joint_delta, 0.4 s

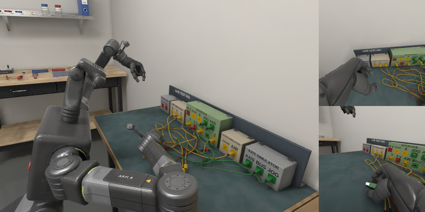R joints 114 42 -98 133 43 -31 93, 415 59 20, -10 63 -77, 78 53 33, 11, tips 17 28 124, 16 62 125, 7 45 63, -10 42 56, -22 42 51. L joints 151 70 -78 108 97 -99 77, 447 310 272, 21 -43 -88, -89 -45 1, 14, tips 15 -26 125, 15 -67 125, 6 -43 74, -10 -40 66, -21 -39 60. Torso joints 118. Base. Camera 167 -760 531, 32 88 -35, 94 -34 2

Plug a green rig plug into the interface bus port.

R518510493516528494494499t499502500i499502500m500498506r500498505l500498504 Lt500500500i500499500m500500500l500500499 B500500500
